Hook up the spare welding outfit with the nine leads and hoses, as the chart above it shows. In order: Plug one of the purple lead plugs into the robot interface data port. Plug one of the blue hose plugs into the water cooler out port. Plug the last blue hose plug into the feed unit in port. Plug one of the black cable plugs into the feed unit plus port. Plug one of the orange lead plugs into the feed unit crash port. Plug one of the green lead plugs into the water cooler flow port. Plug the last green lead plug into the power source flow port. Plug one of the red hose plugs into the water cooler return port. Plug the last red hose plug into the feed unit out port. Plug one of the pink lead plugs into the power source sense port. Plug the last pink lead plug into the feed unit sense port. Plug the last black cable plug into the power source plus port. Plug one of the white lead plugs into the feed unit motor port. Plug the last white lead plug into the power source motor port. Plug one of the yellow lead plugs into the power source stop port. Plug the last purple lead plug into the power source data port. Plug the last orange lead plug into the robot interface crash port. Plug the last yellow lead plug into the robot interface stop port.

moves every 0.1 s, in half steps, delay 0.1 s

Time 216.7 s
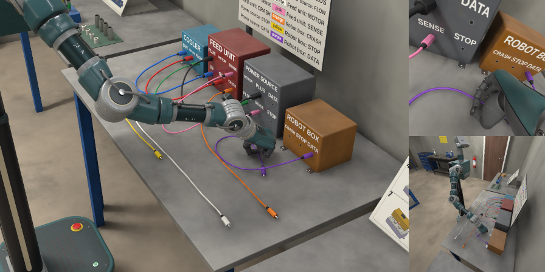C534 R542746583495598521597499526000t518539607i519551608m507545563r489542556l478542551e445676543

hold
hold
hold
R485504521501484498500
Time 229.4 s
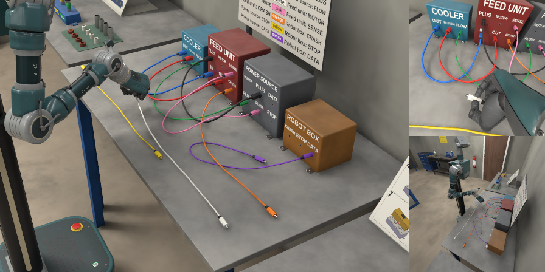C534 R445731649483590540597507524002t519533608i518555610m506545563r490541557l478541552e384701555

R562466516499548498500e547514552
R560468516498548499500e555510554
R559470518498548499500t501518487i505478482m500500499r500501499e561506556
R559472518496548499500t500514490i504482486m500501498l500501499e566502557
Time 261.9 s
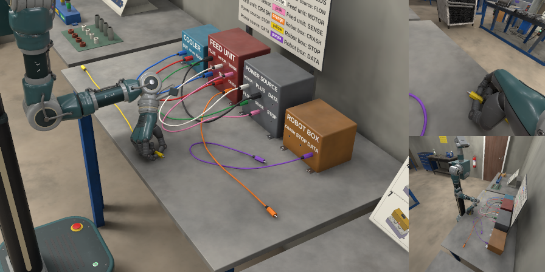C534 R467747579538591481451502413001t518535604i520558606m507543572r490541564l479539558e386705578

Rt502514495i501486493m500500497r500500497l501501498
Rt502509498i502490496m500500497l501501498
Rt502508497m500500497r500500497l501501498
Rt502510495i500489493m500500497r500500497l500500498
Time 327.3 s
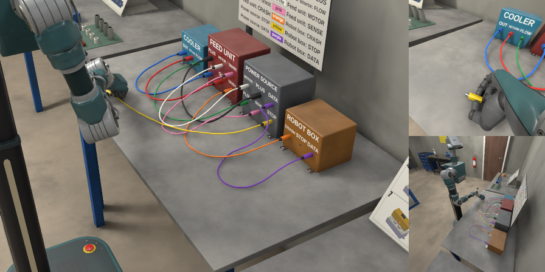C534 R417746671470590532573500569003t518533607i518559608m506543574r490540566l478540559e429702557

R498498501t502520488i504481487
R498486501t502515492i503485491m500500497r500500497l501501497
R499470498t501511494i502488494m500500497r500500497
R513456479500506500500t502510495i502490495m500500497r500500497l501500498
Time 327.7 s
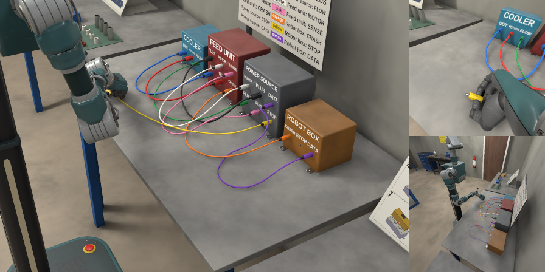C534 R417745672470590532573500569001t517535605i519557607m506543571r490540563l479540557e429702557

R528446456500512500500m500500497r500500497l500500498
R541446431500518500500t502512494i500489494m500500497r500500497l500500498e514496437
R554450416500522500500t502514492i501486492m500500497l500500498e516492424
R561456407500526500500t503517490i501484490m500500497r500501497l500501498e512490416
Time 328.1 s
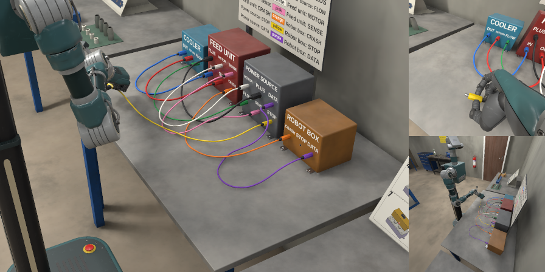C534 R422735663473590534578500563001t518534606i521557607m506544567r490540560l479540554e431702549

R563462406500528500500t504519488i500483488m500500497l500501498e507488414
R563468406500530500500t504521486i502481486m500501498e504482416
R566474405498532499500t504523485i505479485m500501498r499501499l500501499e504476416
R568480405498532499500m500501499e502472417
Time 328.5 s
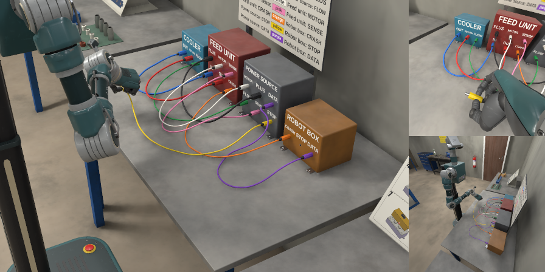C534 R438725640481590540590500543001t518535606i519557607m506544564r490541557l478541552e433698526

R571486406500534500500r500502499e502468417
R573490407500534500500e501464419
R571494406500534500500e502460423
R571498406500536500500e501458427
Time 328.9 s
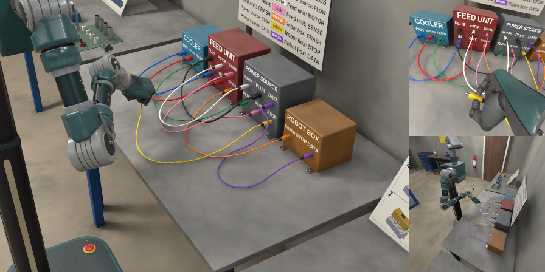C534 R454722620491589544598500520001t518535606i519557607m506545563r490542556l478542551e433690509

R573498409498536499500e501456434
R573496409498536499500e504452438
R573496409498536499500t503521486i505480486l500500499e505450441
R571498408500536500500t502519488i504482488r499501499e506448445
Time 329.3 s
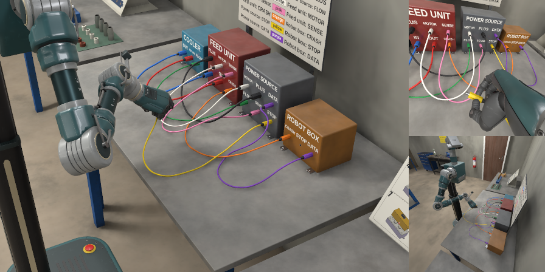C534 R468722602500590545600501497001t518535606i519557607m506545563r490543556l478542551e433683498

R573498409500536500500t502515492i503486492m500501499e507448450
R573496409498536499500t502514492e507448456
R573496409498536499500t502512493i503488493e508448461
R571498408498536499500t501511494i502489494e508450465
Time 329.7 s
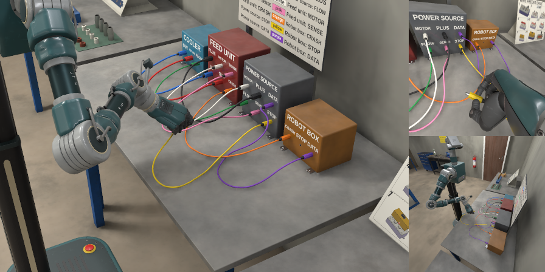C534 R486721579513589543595502468001t519535606i518557608m506546562r490543555l478542550e435669486

R573498409498536499500t501510495i502490495e511454470
R581498417499534498500t501511494i502489493e513466483
R589502430499534498500t501510495i502490494e516484496
R600508452498534499500m500499501
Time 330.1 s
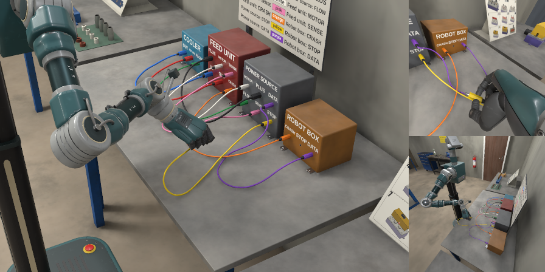C534 R500721562522589539585502448002t519534606i518557608m506546562r490543555l478542550e436663482

R610512474500532500500t501513493i502488493
R612516502500530500500t501515491i503486491
R611520520498530499500t502518490i502483489e549568589
R608522536498528499500t503520487i498482486e557562604
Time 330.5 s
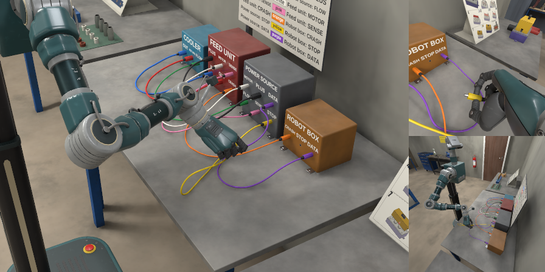C534 R527724556531589532569502427001t517535606i523557608m506545563r490543555l478542550e445674496

R606524542498526499500t505522485i503480485e558550613
R598530543498524499500t504523485i504479485e556536615
R584532540499520498500
R559532532499512498500
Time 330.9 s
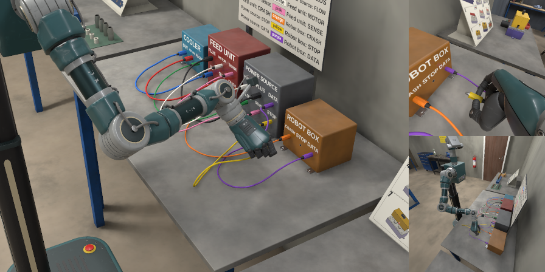C534 R550731563536590525554502416001t518535605i519557607m506545563r490543555l478542550e457682519

R533530522
R514518510
hold
R498498501t503521487i504480486
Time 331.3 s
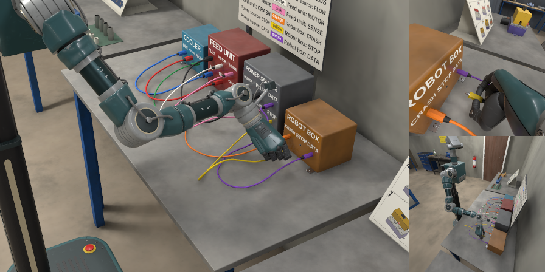C534 R557736566537590523550502414001t518535606i519557608m506545563r490543555l478542550e460683526

Rt503517490i504484489m500501499
Rt502512493i502487492m500501498r500501499l500501499
Rt502510495i502490495l500500499
Rm500499500
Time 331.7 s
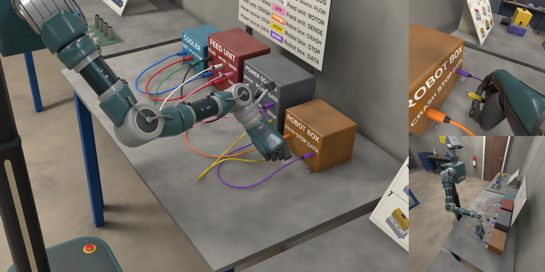C534 R557736567538590523551501414002t519535606i520557608m506546561r490544555l478543550e460683526

Ri500489494m500500501r500500501l501499501
R496496501500502500500
hold
R498498501
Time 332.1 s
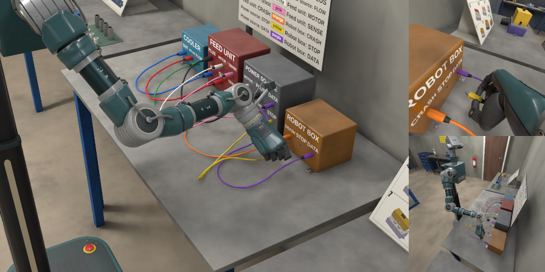C534 R557735567538590523550501413002t519534606i518557608m506546562r490544556l478542550e460683526

hold
hold
R498498501
hold
R507496506500496500500
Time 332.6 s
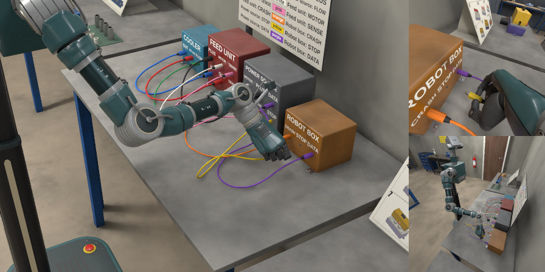C534 R557736567538590523550501413002t519534606i518557608m506546562r490544556l478542551e460683526

R522494517499490502500
R532494524497488503500
R531494524498488501500
R520494516499492502500
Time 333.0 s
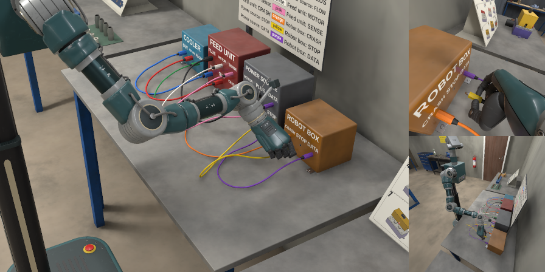C534 R561735569535590524555501416002t519534606i518557608m506546562r490544556l478542551e463682530

hold
hold
R498498499
hold
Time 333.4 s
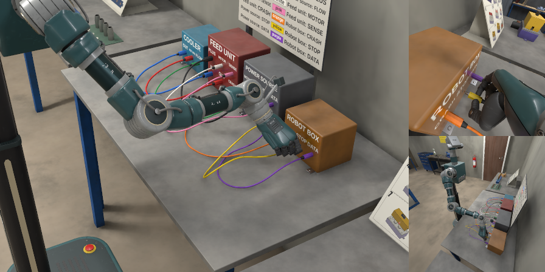C534 R564735572533591525558502418002t519534606i518557608m506546562r490544556l478542551e465681532

hold
hold
R501498502499498496500
R505498504502498494500
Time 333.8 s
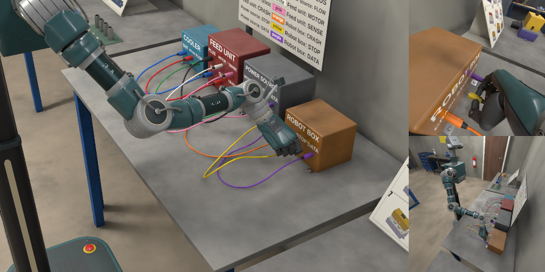C534 R565735572534591525558502418002t519534606i518557608m506546562r490544556l478542551e465681532

R508500507
R508498507
R506498508498502499500
R505496510500504500500t501511494i503488492r500499500
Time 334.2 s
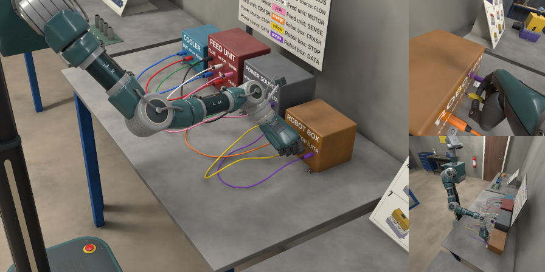C534 R567735572535590526558501419002t519534606i518557608m506546562r490544556l478542551e466681533

R507494512501506498500t501514493i503486491
R507492512501504498500t502516491i503484489
R506492514500504500500t503518490i504482488
R508494517500504500500t504520488i504480486
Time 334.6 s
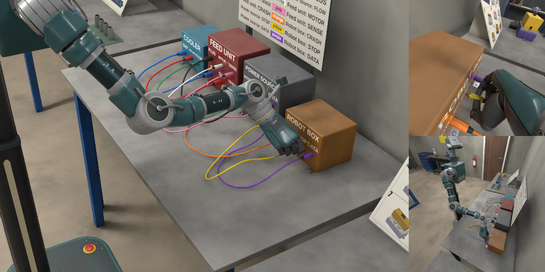C534 R567735572536590524555500416002t516535605i519557608m506546562r490543556l478542551e466681536

R507496519t505522486i504478484
R509496517501502498500
R506494514i505478483
R507490512502502499500
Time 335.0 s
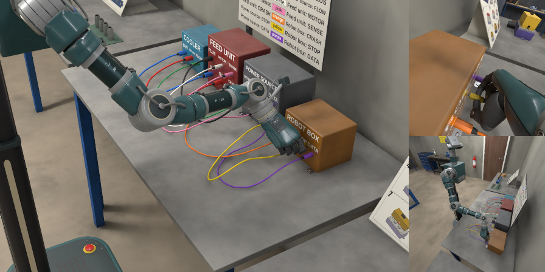C534 R568735573537590523552500415001t516535605i519557608m506546562r490543556l478542551e467681538

R509488513
R508488515501500498500
R508490517
hold
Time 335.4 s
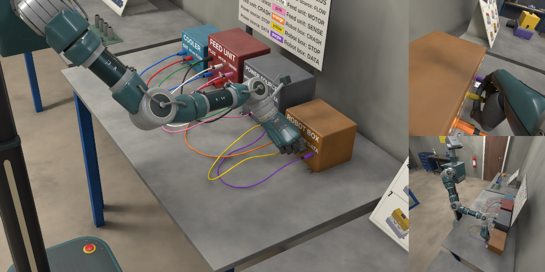C534 R569735574537590522551500414001t516535606i518557608m506546562r490543556l478542551e468680540

hold
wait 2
R500494506t503512494i503488493
R498496501501500498500t500499500i500499500
R498496501498500499500i500501500
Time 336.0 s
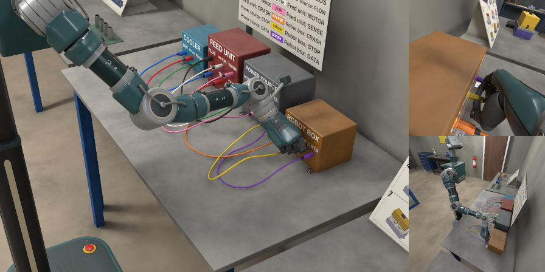C534 R569735574537590523551500414001t517535606i518557608m506546562r490543556l478542551e468680540

R498494501t500498500i500501500
R494482500t500498500i500501500e504494487
R485466495t500497500i500502499
R469452485t500495500i499507499m500499504r500499504l500499503
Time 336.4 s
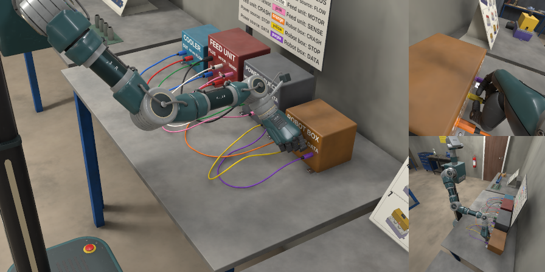C534 R568731574537590522551500414006t516532606i518560608m506546562r490543556l478542551e468680537

R455450476t500497500i499506499m500499506
R448460470t501498500i500503500r500498507l501498506
R450472473m500500506l500499503
R467486484m500500505r500501503
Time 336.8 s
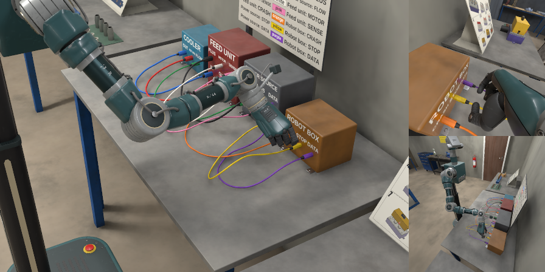C534 R558723568538590522551500414011t517529606i518565608m506544569r490541562l478540556e462681525

R487496494m500499505r500500502l500500502
Rm500499503r500500502
hold
R494496500500498500500t500497501i499503500m500500501l501500502
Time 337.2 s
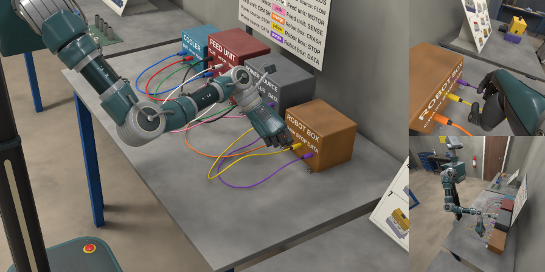C534 R557723567537590522551500414010t517529606i518565608m506543573r490541565l478540558e462681524

R476488489499492502500t499491501i498509500r500499501
R457478477501482504500t498488502i498514500e481484436
R434466462500470508500t497484509i498516509e471466400
R417460455497460512500t498485514i498517517e464448381
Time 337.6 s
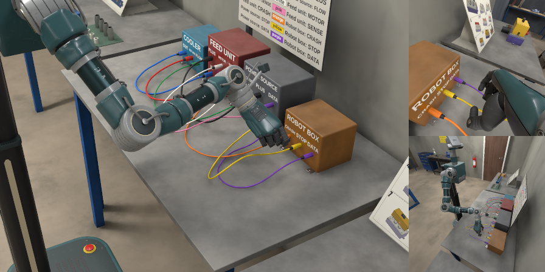C534 R550720564533591525559501419026t516519608i516576608m506544574r490540566l479540559e459680517

R414458454496452513500t500484515i500513515e463428379
R417458457494450513500t502488509e466406382
R419458457495450511500i501504502
R423460458493454510500t501497501
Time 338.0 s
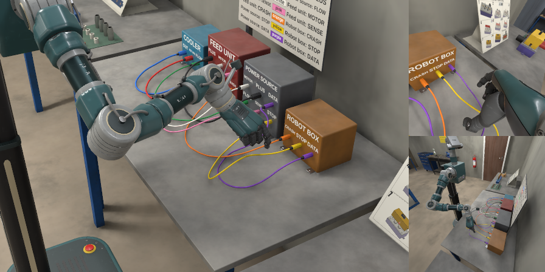C534 R532712554516594529582504443052t516501624i515592625m506544574r490540566l479540559e451665492

R437466467493464508500
R455474476496474507500t499500500e510360459
R465480492496478505500e537334486
R467480492497478503500t499500500e552314515
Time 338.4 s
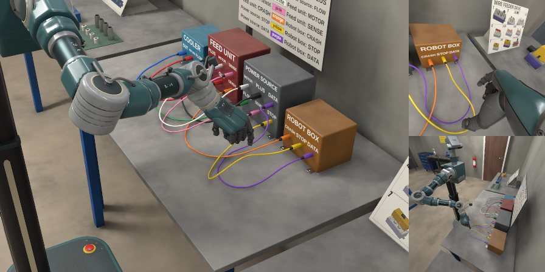C534 R519706548504596528593506464055t516499624i515594626m506544574r490540566l479540559e449638477

R464480479497480503500e532330524
R454478474494480505500e514354529
R448472470494478505500
R462480480
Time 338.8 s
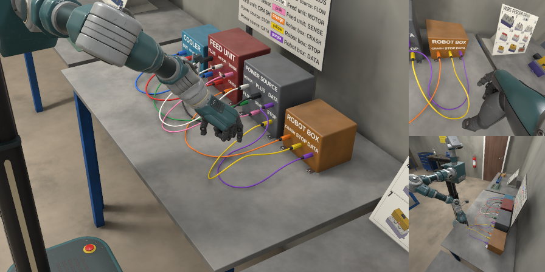C534 R511702544498597525597508479055t515499624i515594626m506544574r490540566l479540559e456604481

R483492493499494502500
hold
R500500500
hold
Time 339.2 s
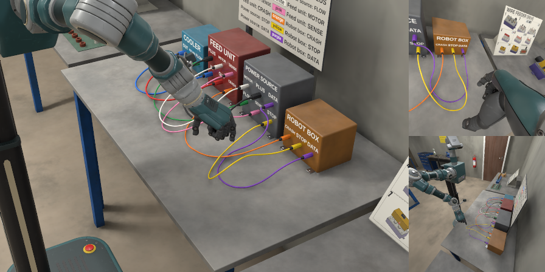C534 R507700542495597524598509484055t515499624i515594626m506544574r490540566l479540559e455594483

hold
hold
hold
hold
